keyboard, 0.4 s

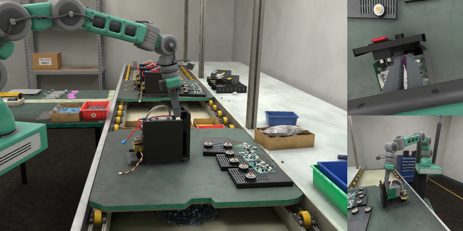R 17 353 1351, 18 98 7, 18 3 -98, 8. Camera 646, 0 26 97, 100 -1 0

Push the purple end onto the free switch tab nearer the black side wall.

> a3 w5 x8
